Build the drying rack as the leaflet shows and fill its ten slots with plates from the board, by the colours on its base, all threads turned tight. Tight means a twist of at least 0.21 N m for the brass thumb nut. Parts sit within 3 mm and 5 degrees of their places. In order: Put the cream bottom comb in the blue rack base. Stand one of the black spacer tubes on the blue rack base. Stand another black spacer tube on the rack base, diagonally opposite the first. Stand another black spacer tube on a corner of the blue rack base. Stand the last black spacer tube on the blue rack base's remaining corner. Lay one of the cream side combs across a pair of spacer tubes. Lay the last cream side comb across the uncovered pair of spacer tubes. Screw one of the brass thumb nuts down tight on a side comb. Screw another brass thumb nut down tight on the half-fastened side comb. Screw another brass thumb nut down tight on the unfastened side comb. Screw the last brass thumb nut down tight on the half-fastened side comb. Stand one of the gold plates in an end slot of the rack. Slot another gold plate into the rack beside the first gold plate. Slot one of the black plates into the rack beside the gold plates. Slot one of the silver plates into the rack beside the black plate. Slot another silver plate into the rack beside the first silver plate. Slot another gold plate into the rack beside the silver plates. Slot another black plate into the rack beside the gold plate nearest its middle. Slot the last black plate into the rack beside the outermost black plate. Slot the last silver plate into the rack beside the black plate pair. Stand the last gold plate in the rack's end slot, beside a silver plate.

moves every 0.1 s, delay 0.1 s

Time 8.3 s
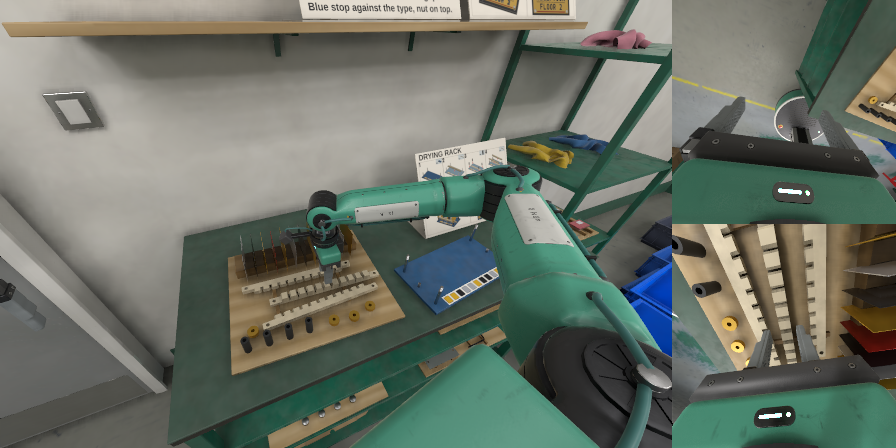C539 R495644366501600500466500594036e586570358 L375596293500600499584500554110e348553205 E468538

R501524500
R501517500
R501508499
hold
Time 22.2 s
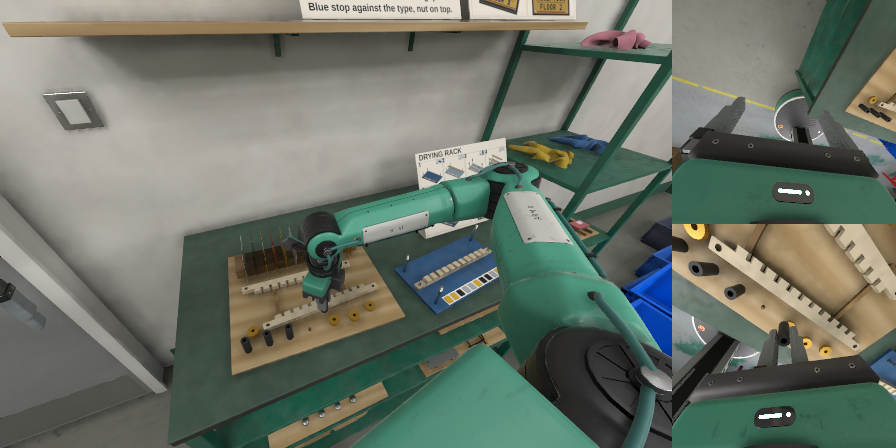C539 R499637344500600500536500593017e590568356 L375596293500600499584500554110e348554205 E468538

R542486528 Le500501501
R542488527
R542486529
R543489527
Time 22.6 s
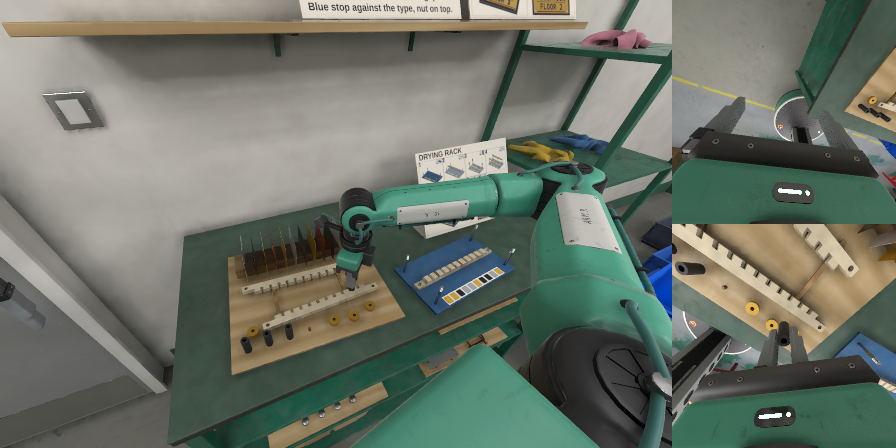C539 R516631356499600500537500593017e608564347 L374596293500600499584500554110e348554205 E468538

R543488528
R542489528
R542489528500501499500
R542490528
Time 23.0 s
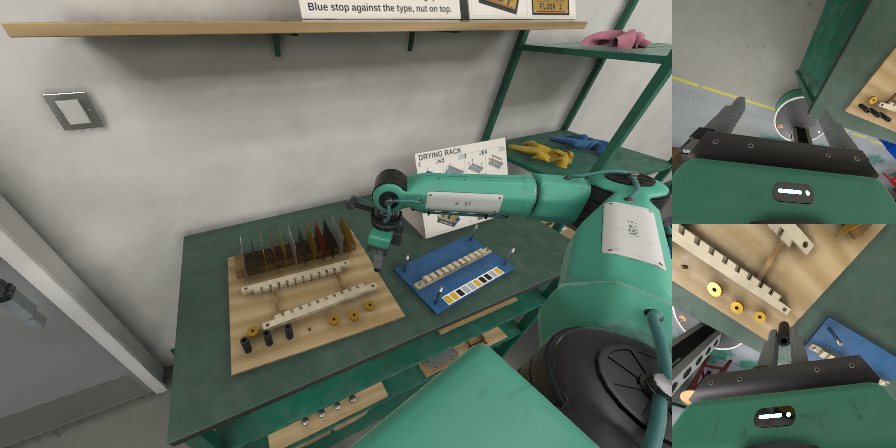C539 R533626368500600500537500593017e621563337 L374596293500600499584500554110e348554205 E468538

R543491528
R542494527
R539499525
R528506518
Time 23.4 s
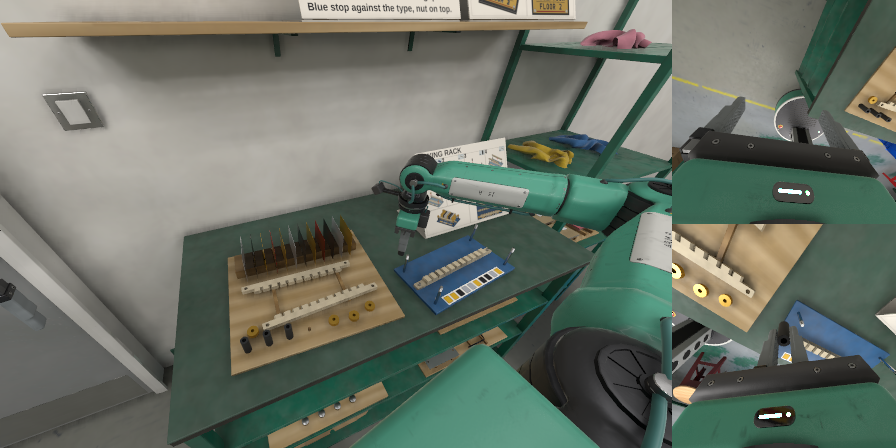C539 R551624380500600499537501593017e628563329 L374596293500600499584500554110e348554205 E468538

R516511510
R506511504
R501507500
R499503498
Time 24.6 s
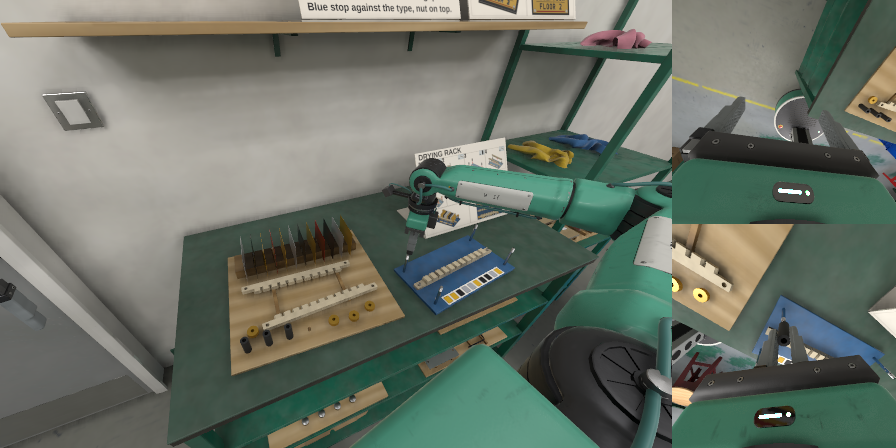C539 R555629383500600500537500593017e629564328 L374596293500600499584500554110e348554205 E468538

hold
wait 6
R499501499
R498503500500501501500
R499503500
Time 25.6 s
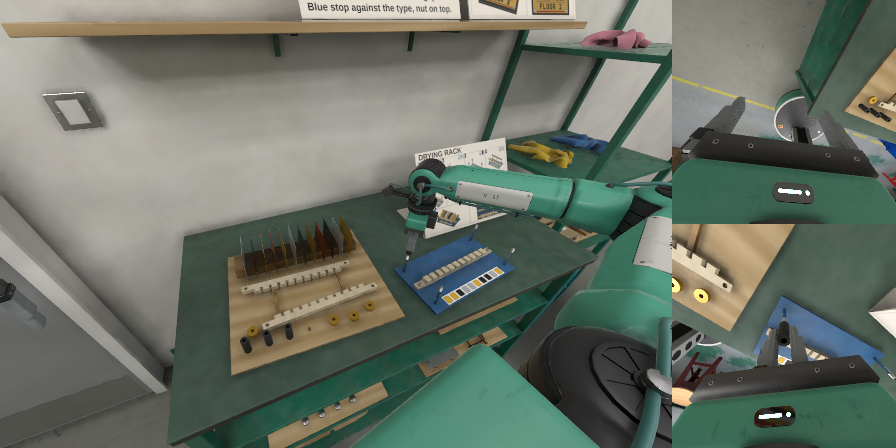C539 R554630383500600499538500593017e629564328 L374596293500600499584500554110e348554205 E468538

R500502499
R500503499
R500504499
R500506499
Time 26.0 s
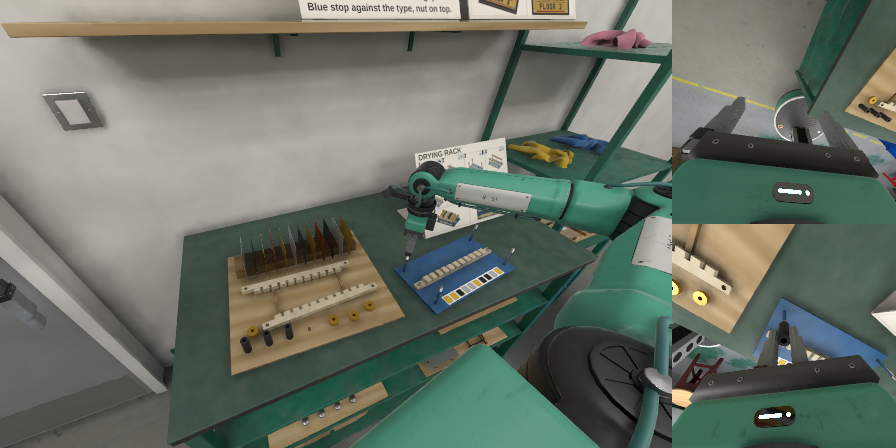C539 R554632383500600499538501592017e629564328 L374596293500600499584500554110e348554205 E468538

R500507499
R500508499
R500507499
R500505499
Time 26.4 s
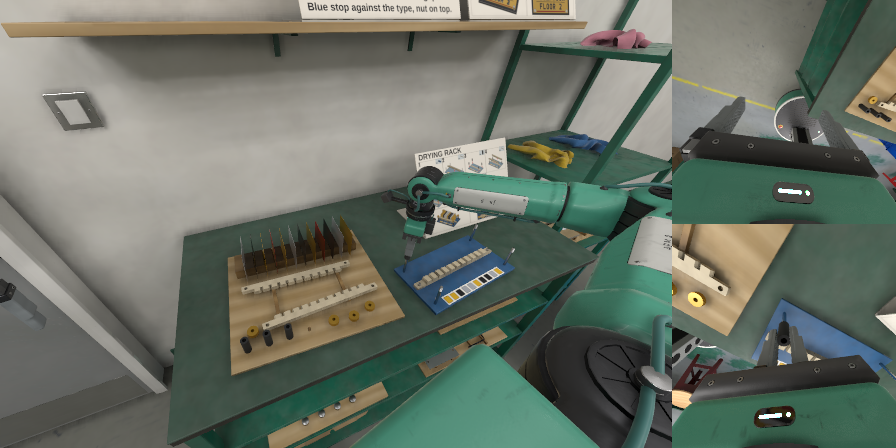C539 R554635383500600499538501592017e629564329 L374596293500600499584500554110e348554205 E468538

R500503499
hold
R500500499
hold
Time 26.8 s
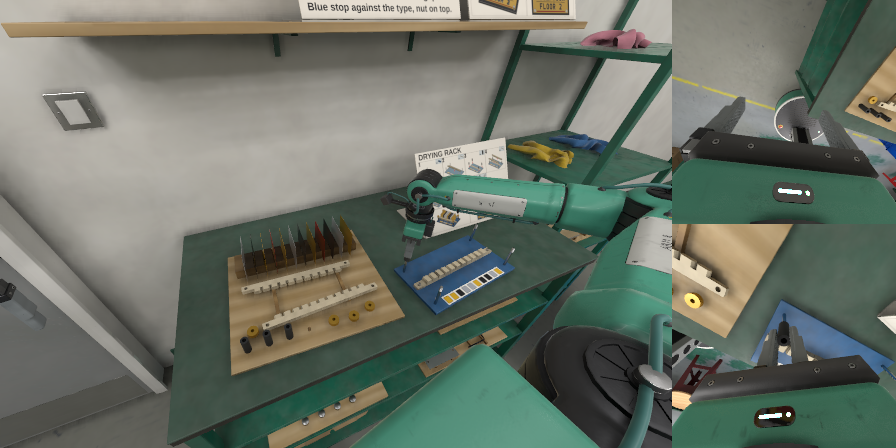C539 R554636383500600500538501592017e629565329 L374596293500600499584500554110e348554205 E468538

hold
R500508499
R500518499
R500525499
R500525499
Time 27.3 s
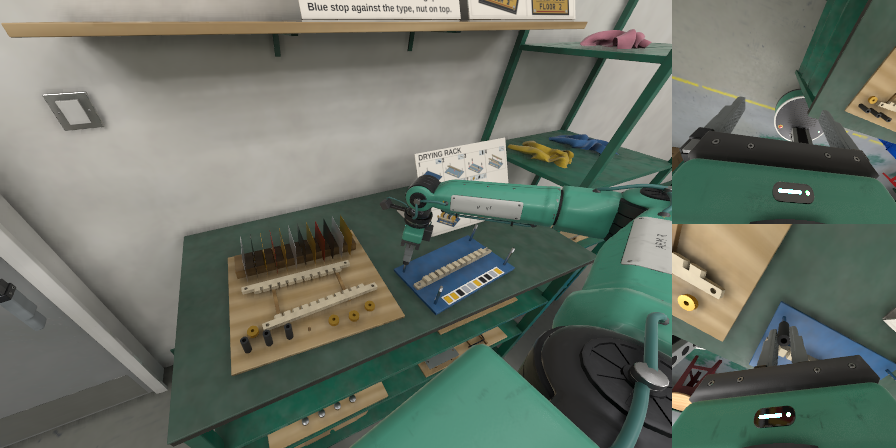C539 R554641383500600499538501592017e628565329 L374596293500600499584500554110e348554205 E468538

R500521498
R499513499
R499506499
hold
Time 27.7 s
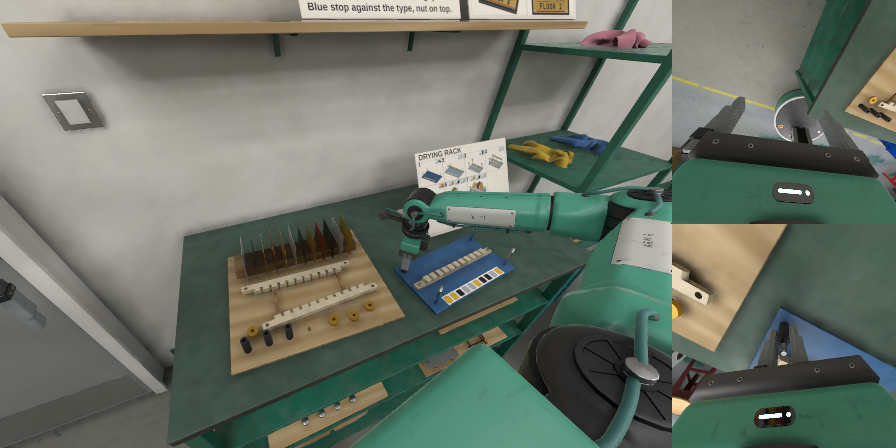C539 R554650383500600499538501592017e627567331 L374596293500600499584500554110e348554205 E468538

hold
hold
R500499499500500500515
hold
hold
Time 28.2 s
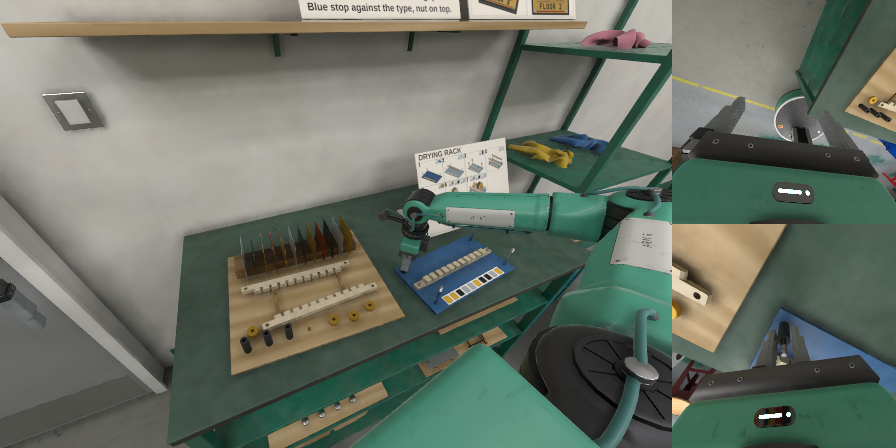C539 R554650383500600500538500592032e627567331 L374596293500600499584500554110e348554205 E468538

hold
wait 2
R500486499
R499473498
R494461495
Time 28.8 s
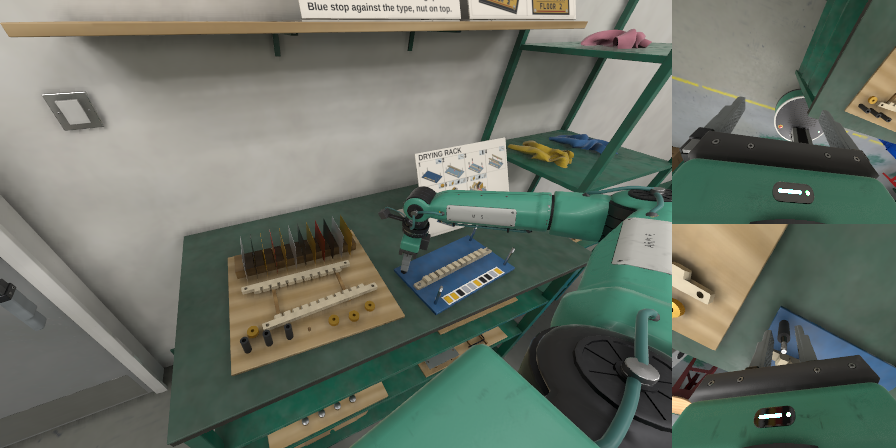C539 R554645383500600500538500592032e628566330 L374596293500600499584500554110e348554205 E468538

R486458489500500500504
R473467481500501500500e493494508 Le501500502
R461481474500502500500e485494516
R454492471500503500500
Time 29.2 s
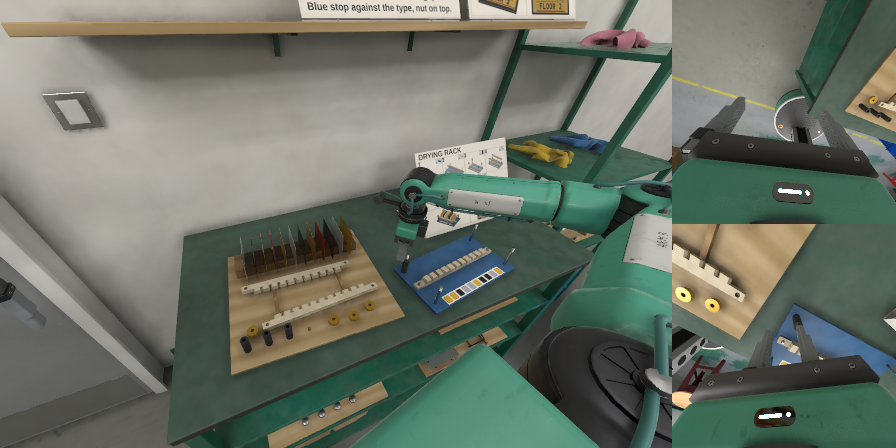C539 R544631377499600500539500592036e625563332 L374595293500600499584500554110e348553205 E468538

R452498469500503500500
R453500468500503500500
R453499468500503500500
R453498469500503500500
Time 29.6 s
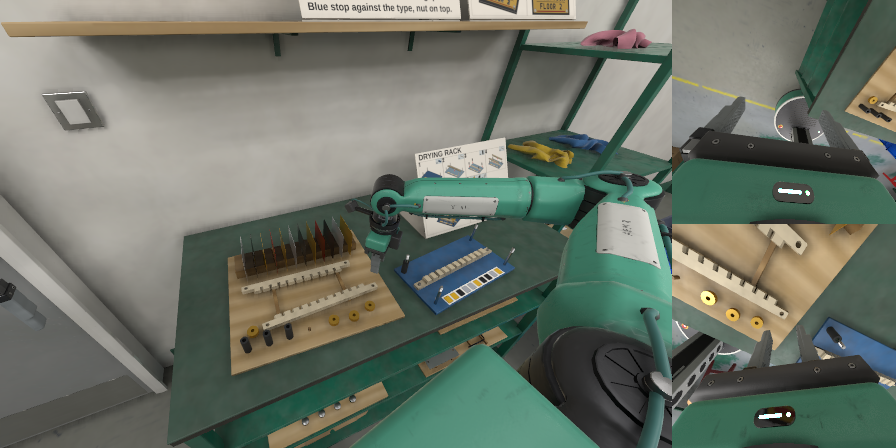C539 R524631364500600500544500590036e614564342 L374596293500600499584500554110e348553205 E468538

R453499469500503500500e460501528
R453499469500503500500e457501527
R453499469500503500500e454501526
R454500469500503500500e451502524
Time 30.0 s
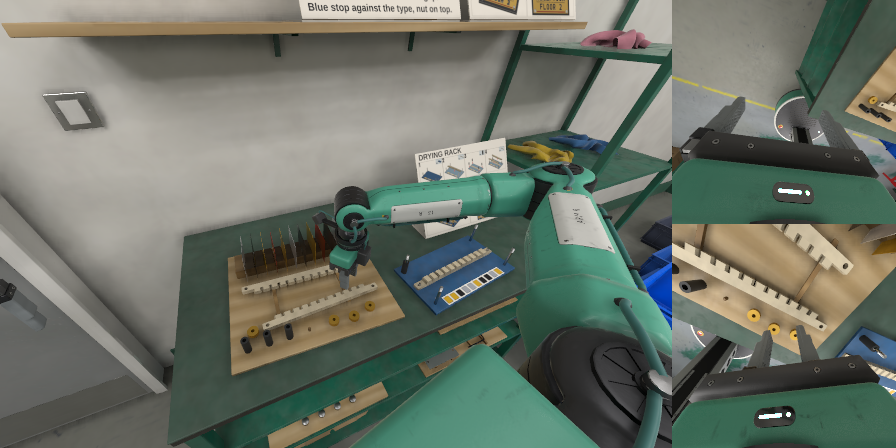C539 R507632353500600501547499588036e602565351 L374596293500600499584500554110e348554205 E468538

R454500469500503500500e449501522
R453501469
R454503470500502501500
R455508470500503501500
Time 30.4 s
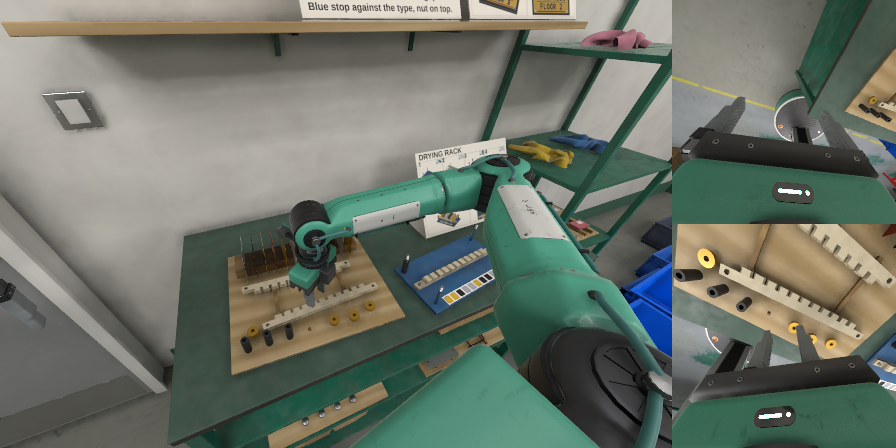C539 R485632338500600501551499586036e575566361 L375596293500600499584500554110e348553205 E468538

R460512473500503500500
R474518482
R489520492e483509501
R498513498
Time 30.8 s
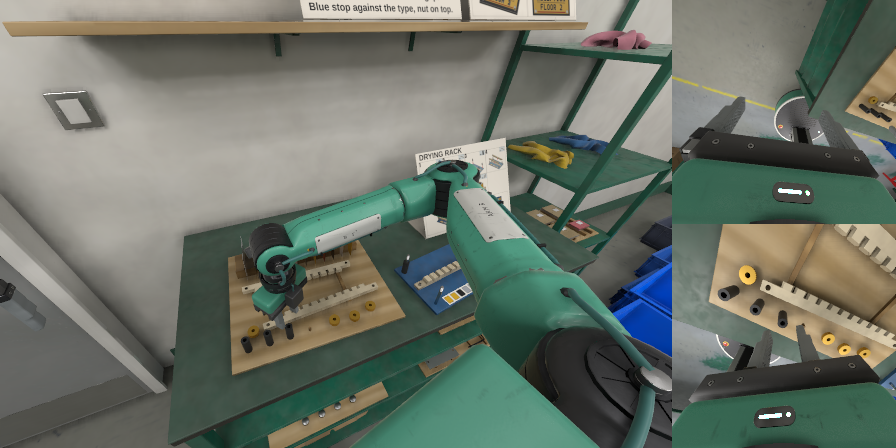C539 R474638331501600501553499585036e561570363 L375596293500600499584500554110e349553205 E468538

hold
hold
hold
hold
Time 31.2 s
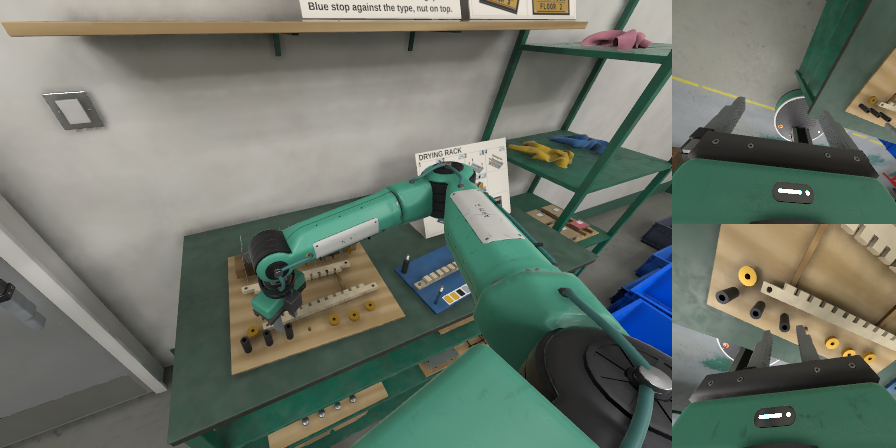C539 R473640331501600501553499585036e559571363 L375596293500600499584500554110e348553205 E468538

hold
R502500500
hold
R502500500
hold
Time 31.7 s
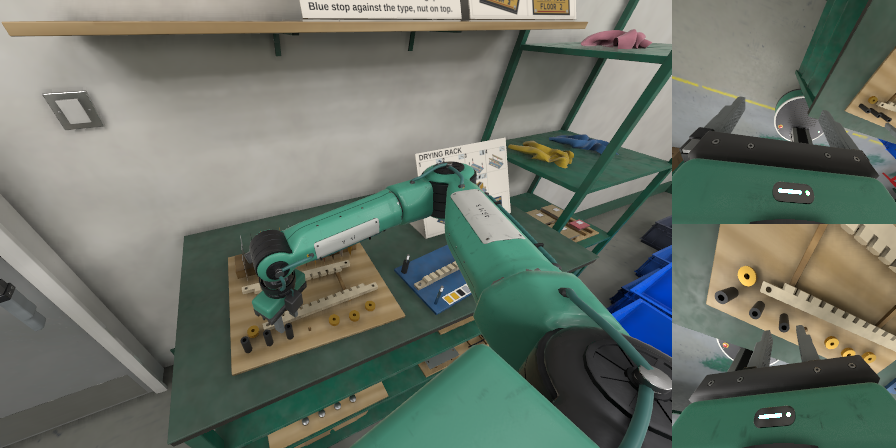C539 R473640331501600501553499585036e559571363 L375596293500600499584500554110e348553205 E468538

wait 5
R501506499
R501513499
R500518500
R500518500
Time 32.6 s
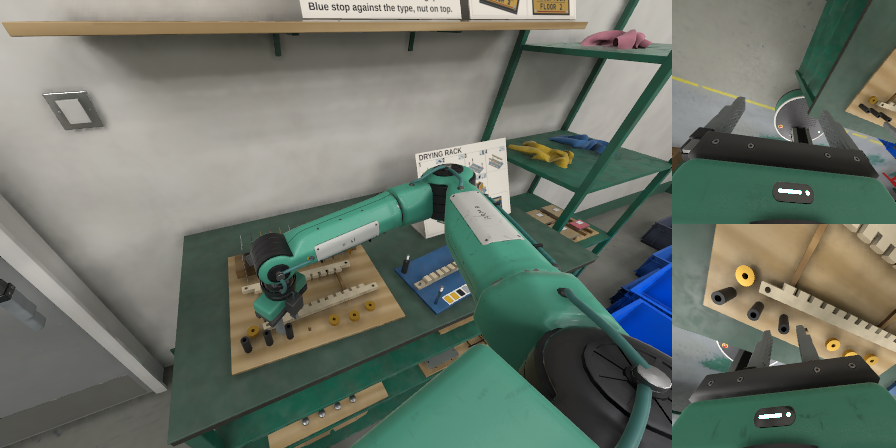C539 R473644331501600501553499585036e559573363 L375596293500600499584500554110e348553205 E468538

R501516499
R501511499
R501505499500501501500
hold
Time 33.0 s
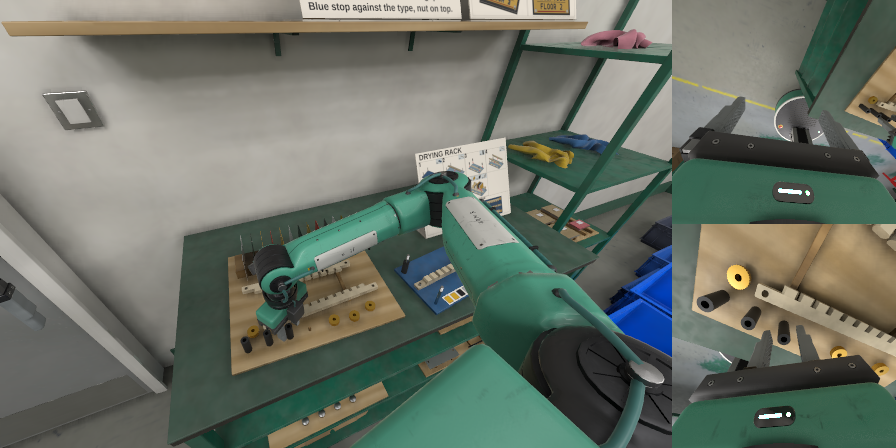C539 R473650331501600501553499585036e559576362 L375596293500600499584500554110e348553205 E468538

hold
R500499500500500500472
hold
hold
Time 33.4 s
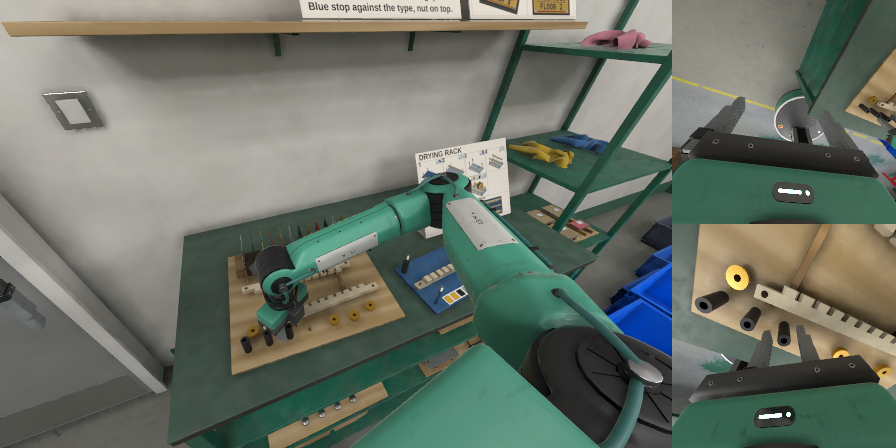C539 R473650331500600500553500585036e559576362 L375596293500600499584500554110e348553205 E468538

hold
hold
hold
hold
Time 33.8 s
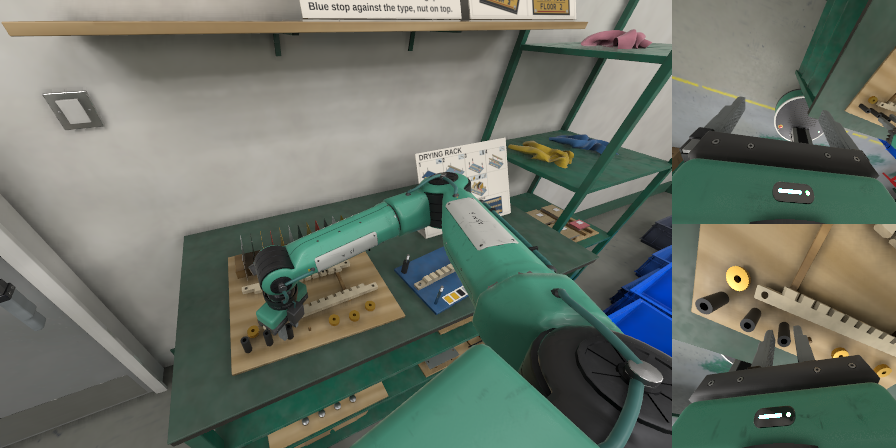C539 R473650331500600500553500585017e559576362 L375596293500600499584500554110e348553205 E468538

hold
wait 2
R502487499
R503473500
R512462506
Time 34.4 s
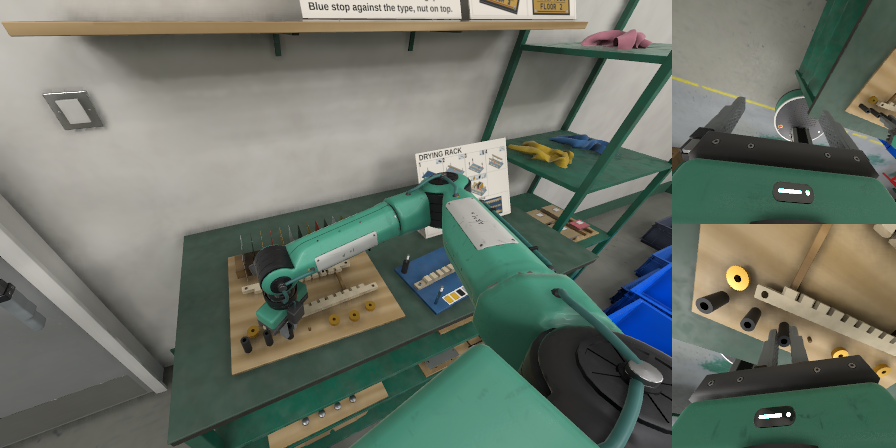C539 R473649331500600500553500585017e559576362 L375596293500600499584500554110e348553205 E468538

R523460512e528476499
R534465519e540479495
R542475524e548483491
R547484527
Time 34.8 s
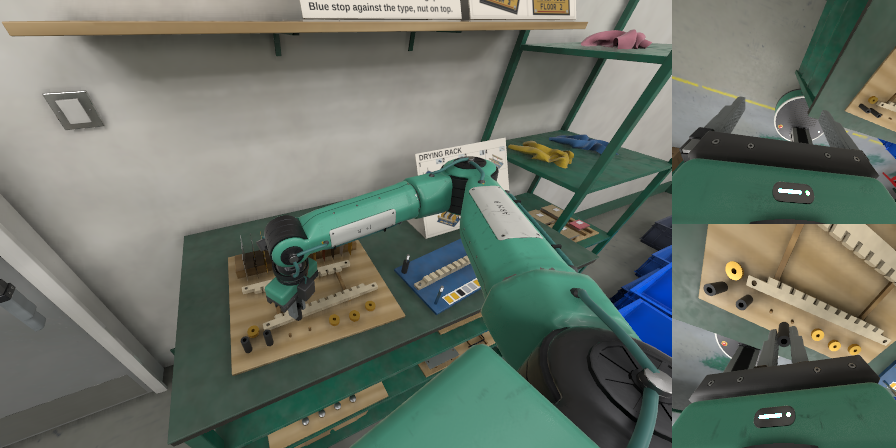C539 R484633337500600500554500584017e576566361 L375596293500600499584500554110e348553205 E468538

R548490528
R548492527
R549494528
R548496528
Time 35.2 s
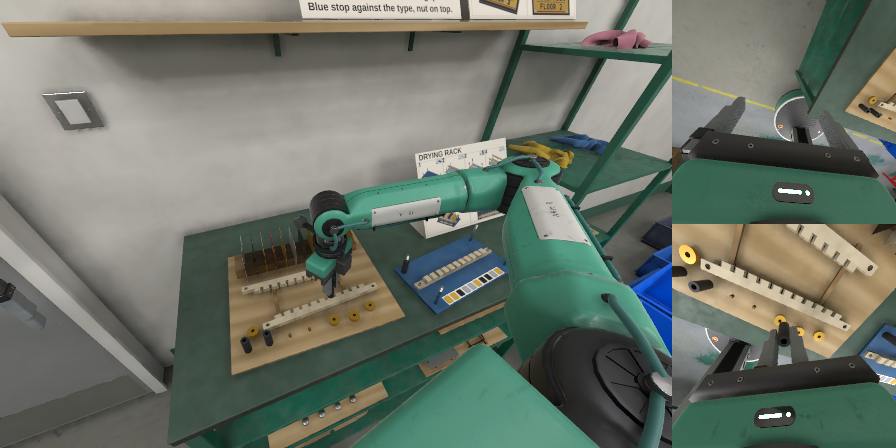C539 R503628349500600500553500584017e599564352 L375596293500600499584500554110e348553205 E468538

R548497528
R548496528
R548496528
R548496528
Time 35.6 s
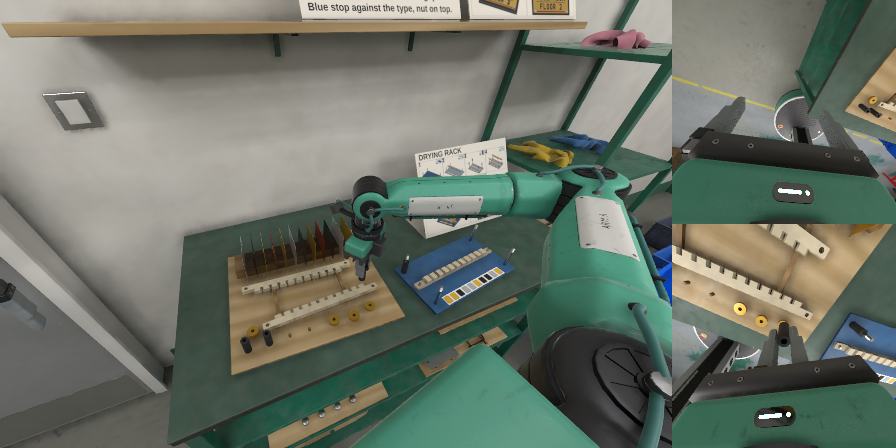C539 R523627361500600500554500584017e616564341 L374596293500600499584500554110e348553205 E468538

R548496527
R548496528
R548496528
R548496528
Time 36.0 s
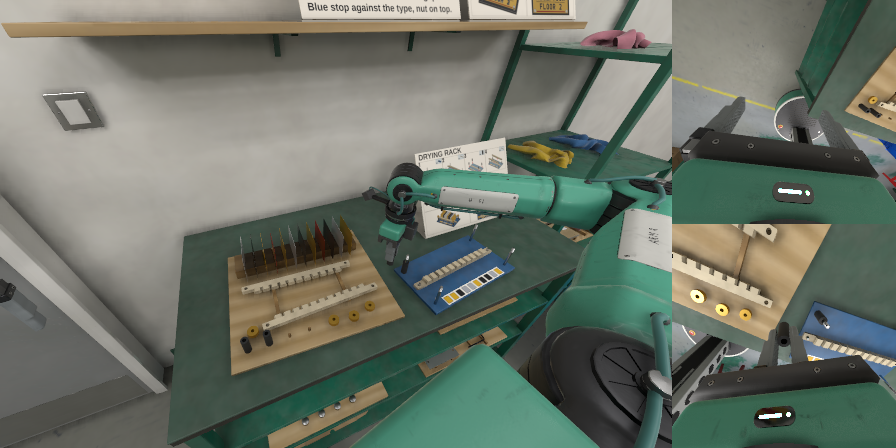C539 R543626373500600500553500584017e628564330 L374596293500600499584500554110e348553205 E468538

R548496528
R548495528
R548495528
R548496527
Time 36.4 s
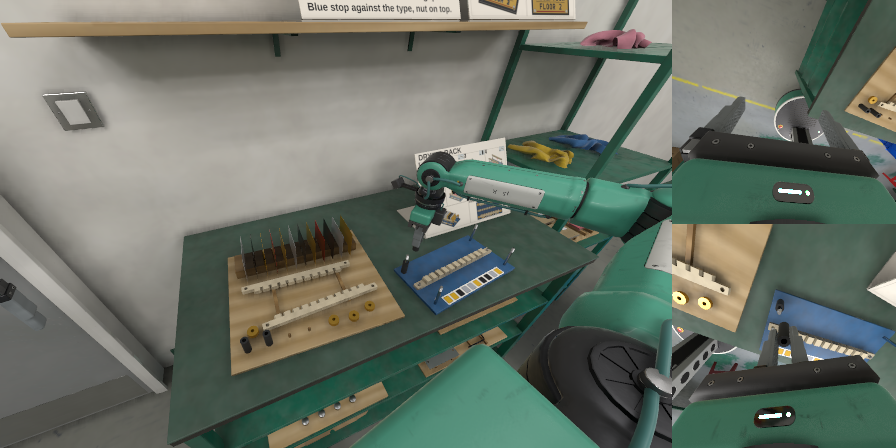C539 R563624386500600500554500584017e633563323 L374596293500600499584500554110e348553205 E468538

R548496528
R548495528
R547495528501499500500
R547495528
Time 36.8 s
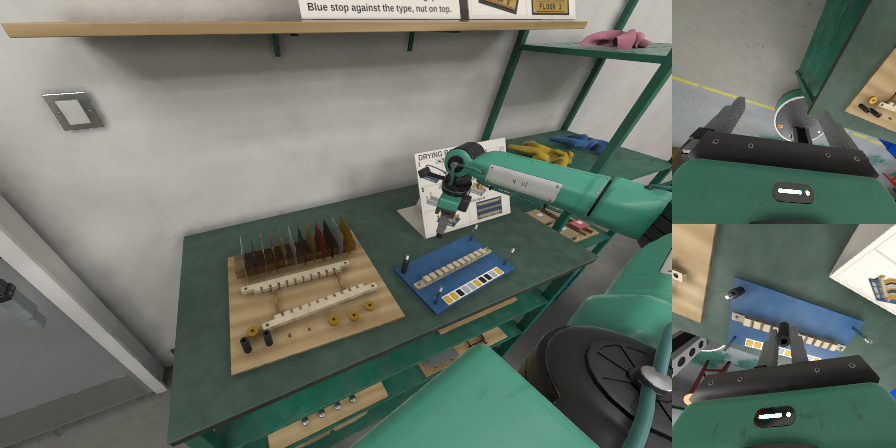C539 R583623398500600500553500585017e635563320 L374596293500600499584500554110e348553205 E468538

R547496528
R548497528
R548499528
R546502527
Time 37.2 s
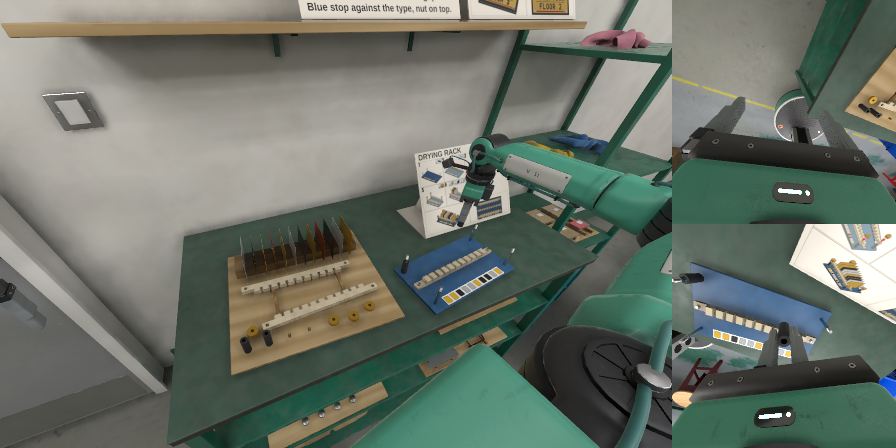C539 R603622410499600500553501585017e634563322 L374596293500600499584500554110e348553205 E468538

R543505526
R532511519e489499515 Le501500502
R518515511
R506511504
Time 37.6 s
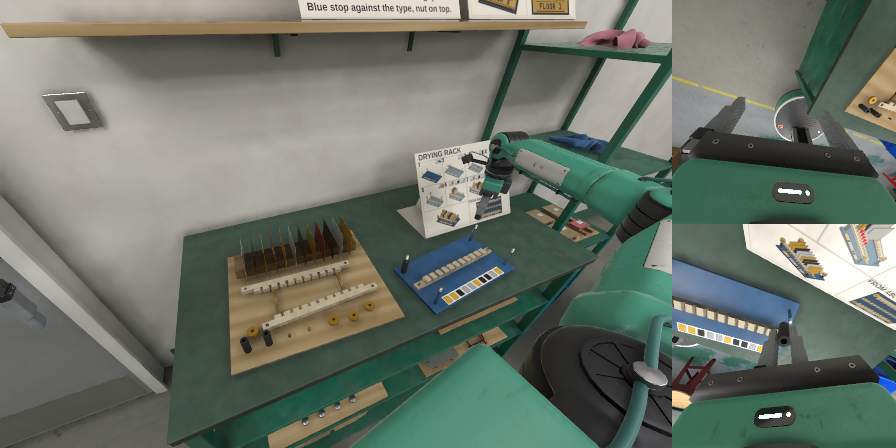C539 R619627419500600500553500585017e630564327 L374596293500600499584500554110e348554205 E468538

R502507499
R500502498
hold
hold
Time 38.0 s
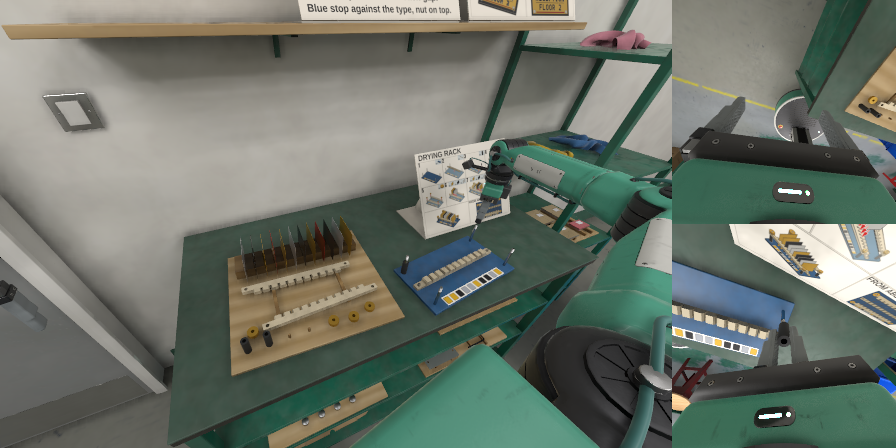C539 R620630420500600500553500585017e630564327 L374596293500600499584500554110e348554205 E468538

hold
hold
R499498499
R498497498
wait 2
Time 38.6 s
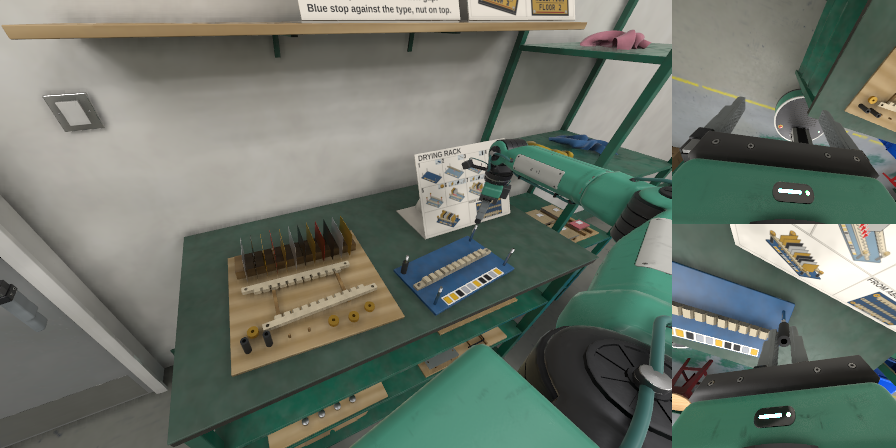C539 R619629420500600500553500585017e630564327 L374596293500600499584500554110e348554205 E468538

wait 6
R499500499
R500502498
R501503498
R501503497
R500502498
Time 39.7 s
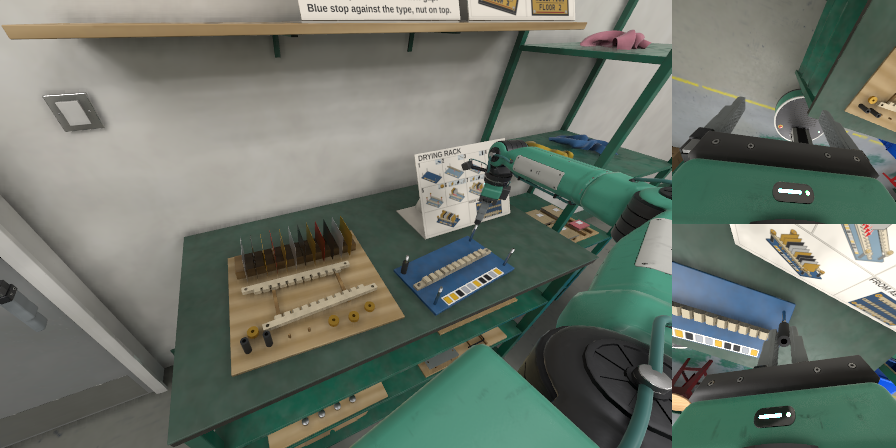C539 R620631420500600500553500585017e630564327 L374596293500600499584500554110e348554205 E468538

R500501498
R499502499
R499503498
R500505498
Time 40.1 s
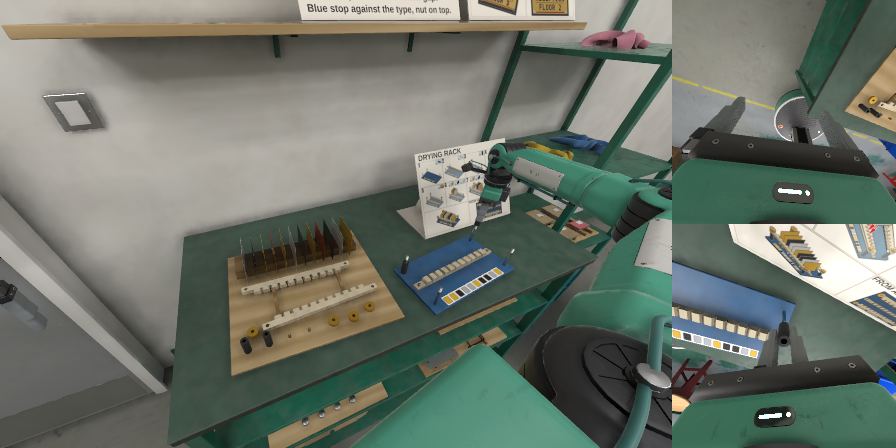C539 R620632419500600500553500585017e630564327 L374596293500600499584500554110e348554205 E468538

R500507499
R500508499
R500507499
R500505498
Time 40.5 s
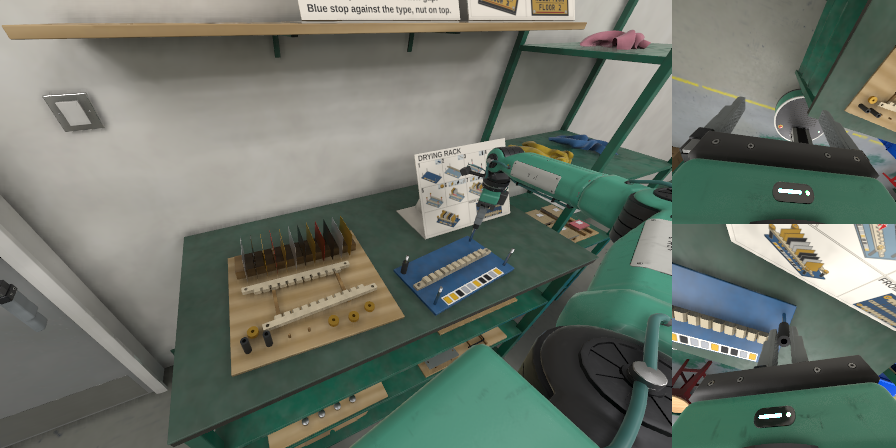C539 R620635419500600500553500585017e630565327 L374596293500600499584500554110e348554205 E468538

R499503499
hold
hold
hold
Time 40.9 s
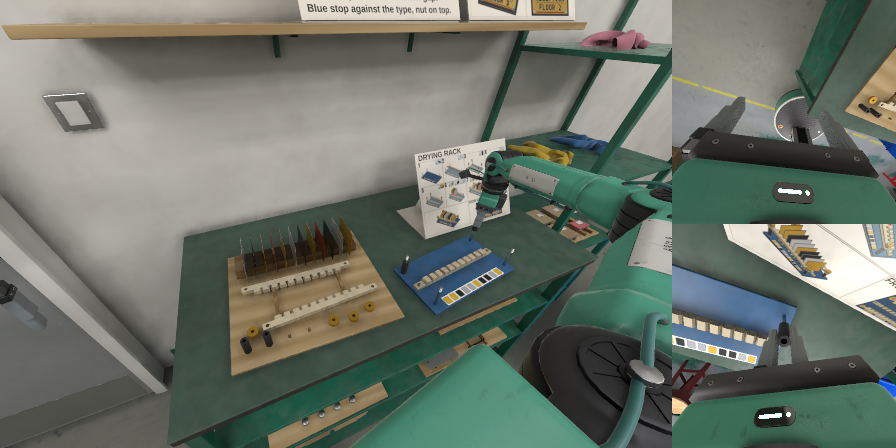C539 R620637419500600500553500585017e629565327 L374596293500600499584500554110e348554205 E468538

R500508498
R500518498
R500525499
R500525499
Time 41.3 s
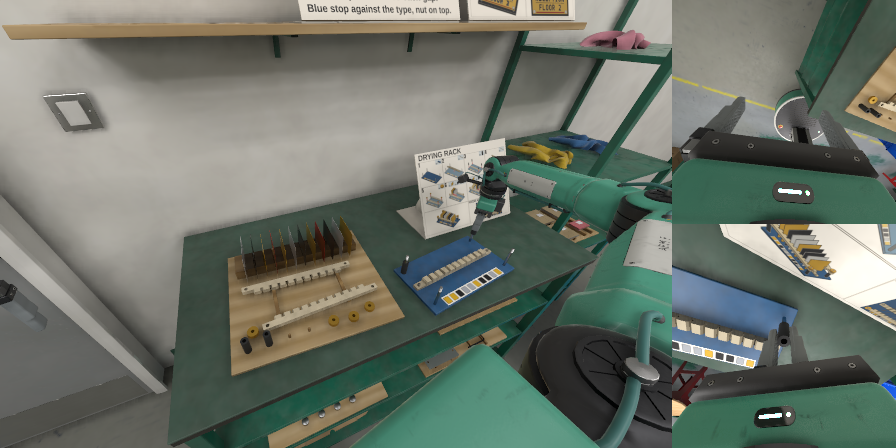C539 R620643419500600500553500585017e629566328 L374596293500600499584500554110e348554205 E468538

R500520499
R500513498
R500505498
hold
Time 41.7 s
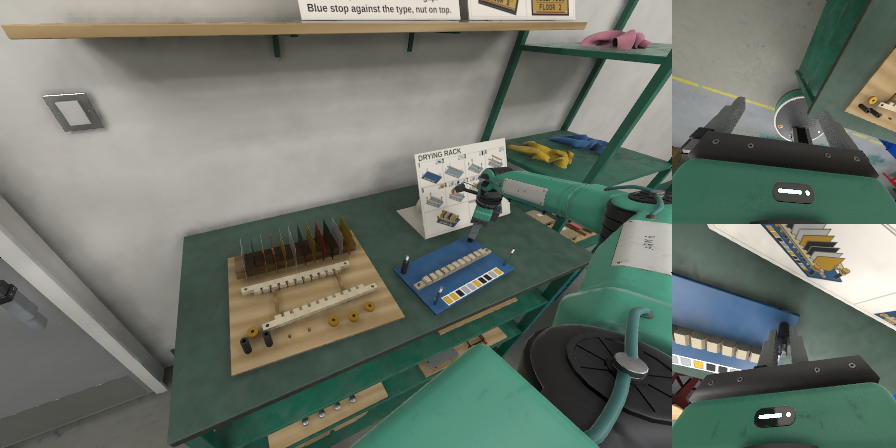C539 R620650419500600501553499585017e628567330 L374596293500600499584500554110e348554205 E468538

hold
hold
R500501499499500500515
hold
hold
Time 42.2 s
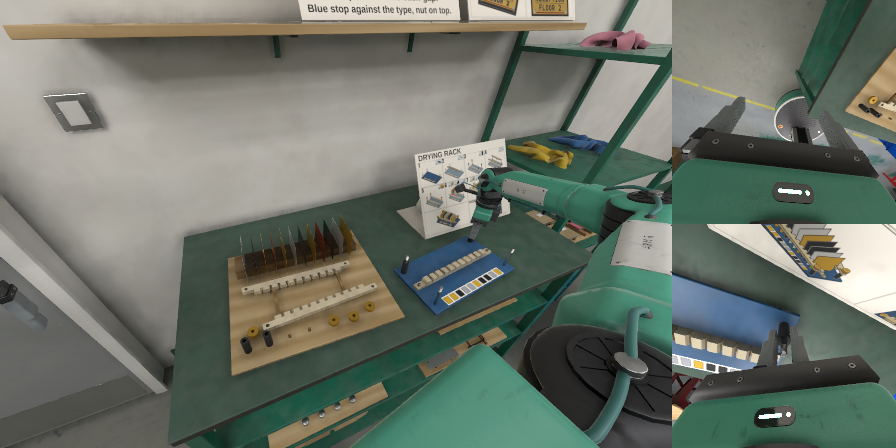C539 R620651419500600500553500585032e627568330 L374597293500600499584500554110e348554205 E468538

R499498499
hold
hold
hold
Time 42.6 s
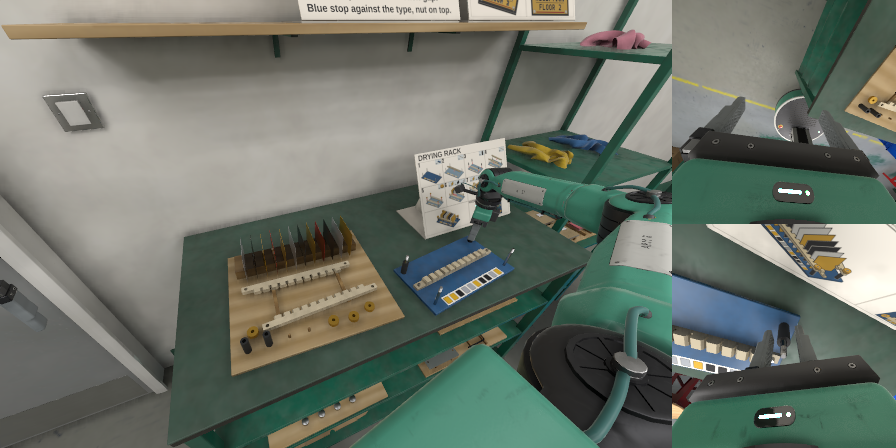C539 R620651419500600500553500585032e627568330 L374596293500600499584500554110e348554205 E468538

hold
R500486499
R498472498
R492459494
R484457488500501500504
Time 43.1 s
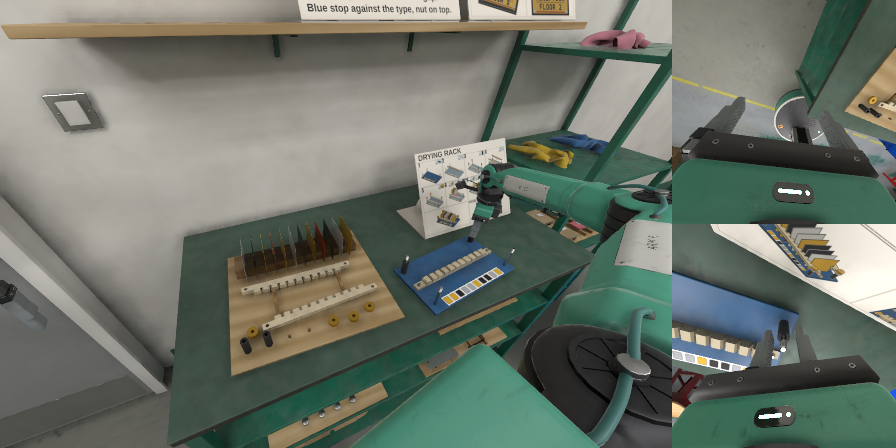C539 R619646419500600500553500585032e628567329 L374596293500600499584500554110e348554205 E468538

R470466481
R458481474500502500500
R451493471
R450498470500502500500
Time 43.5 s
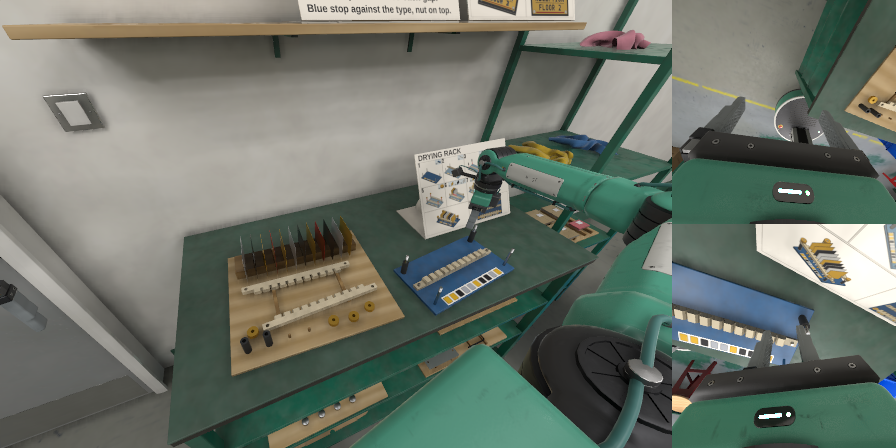C539 R608633413500600500554500584036e633564323 L374596293500600499584500554110e348554205 E468538

R450499469
R449499469
R449499470499502501500
R450499470
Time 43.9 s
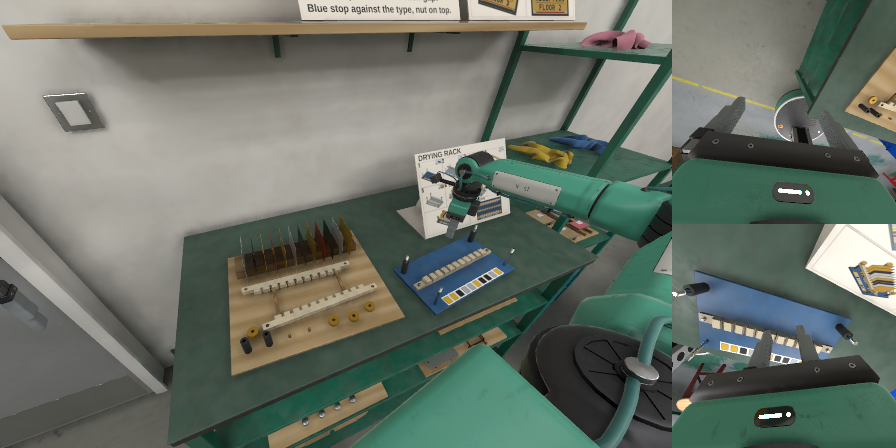C539 R585632399501600501556499583036e635564321 L374596293500600499584500554110e348554205 E468538

R449500469
R450499470500501500500
R450499470500502500500
R450499470
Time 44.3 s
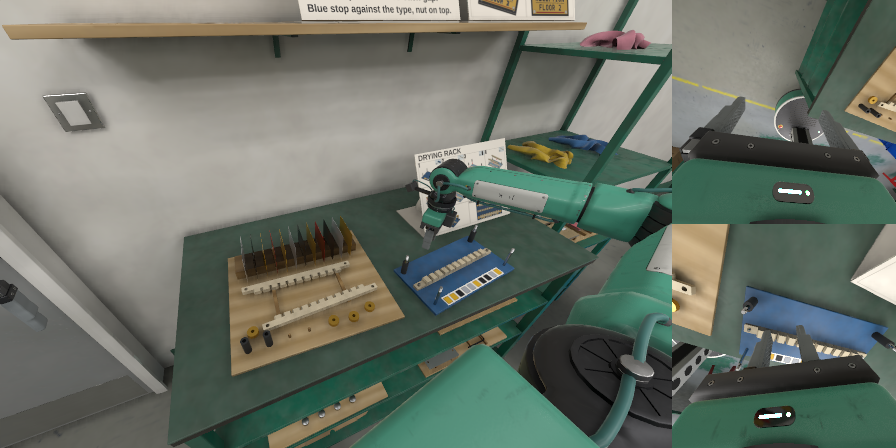C539 R567632389500600500557499582036e633564323 L374596293500600499584500554110e348554205 E468538

R450499469499502500500e484502521
R450499470e482501523
R450499471500502501500e478502524
R451499470e475504525
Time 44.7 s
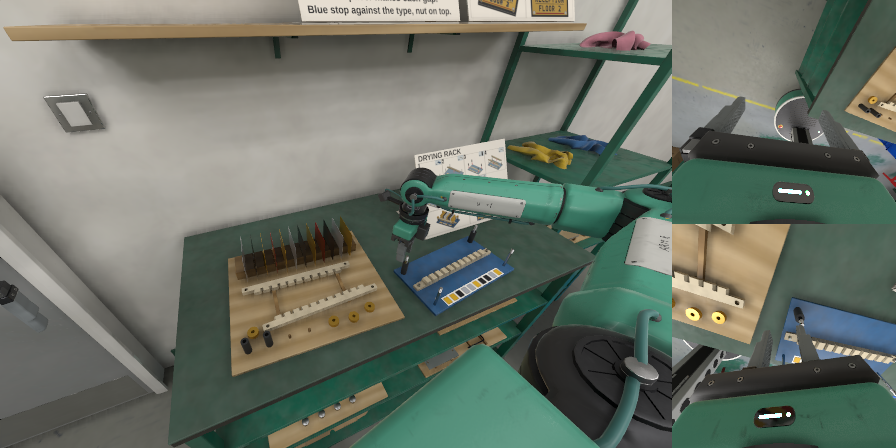C539 R544632375501600500560499580036e625566333 L374597293500600499584500554110e348554205 E468538

R451498470500501500500
R450499470500501500500
R450499470499502500500
R450499470
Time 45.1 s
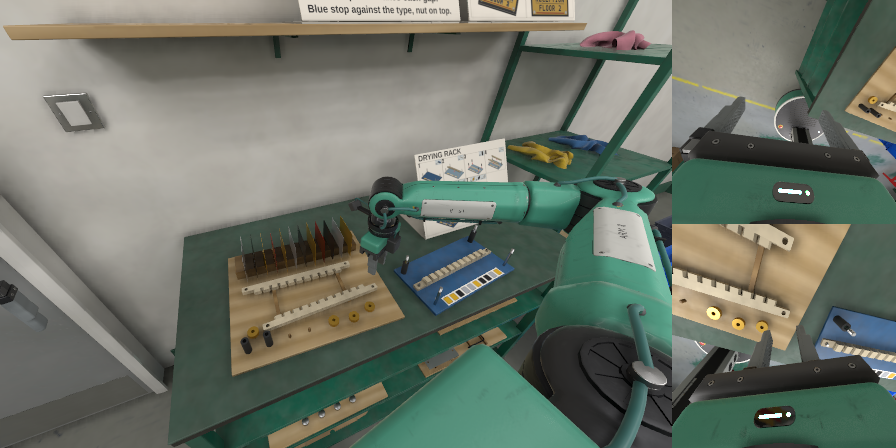C539 R523632363501600500562499579036e612568344 L374597293500600499584500554110e348554205 E468538

R451499471500502500500e457505528
R451499471e452503527
R451498470500501501500e449505524
R451499470500501501500e448505522
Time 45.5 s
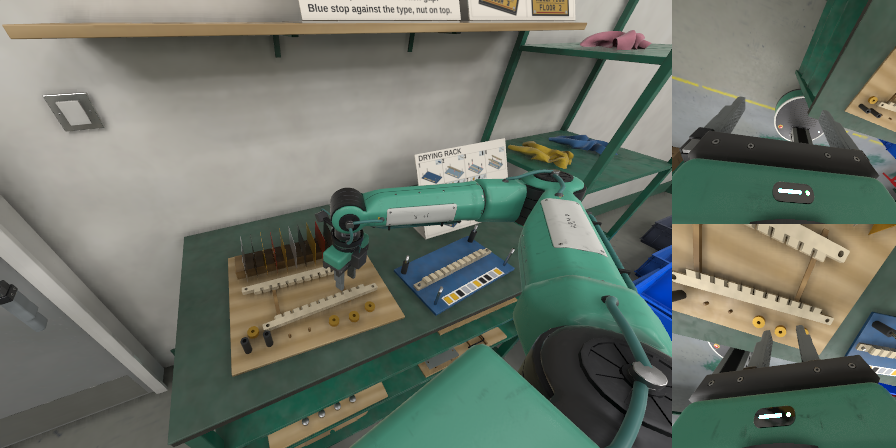C539 R502632351501600500563499577036e592570355 L374597293500600499584500554110e348554205 E468538

R451500470500502500500
R451500471500502500500
R450500471
R452503471500501501500
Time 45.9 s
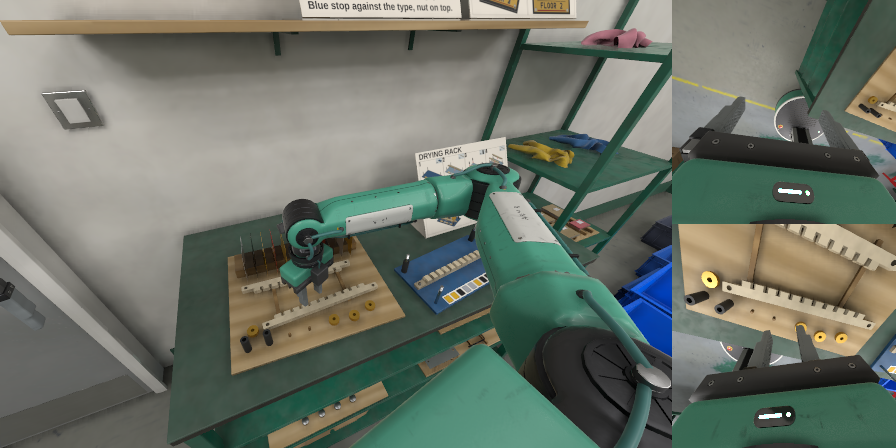C539 R484631340501600500565499576036e575570361 L375595293500600499584500554110e348553205 E468538

R453507472500502500500
R457512475
R472518482
R487520491500500501500
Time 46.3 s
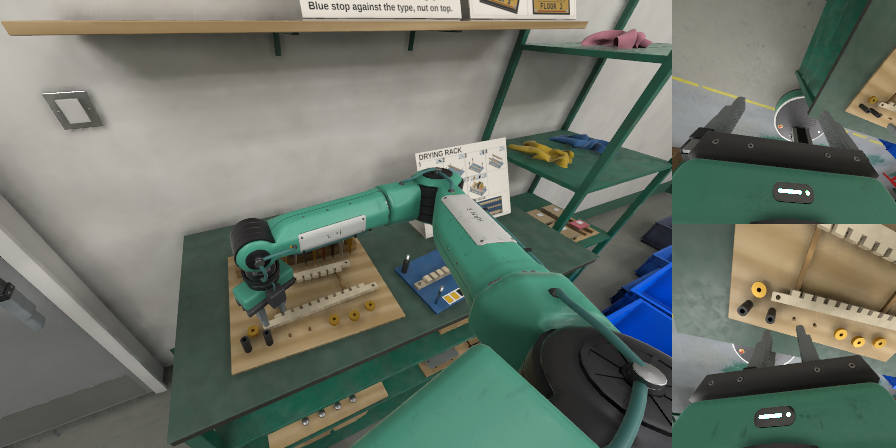C539 R463635327501600500567499575036e548576362 L375596293500600499584500554110e349553205 E468538

R498514498
hold
hold
hold
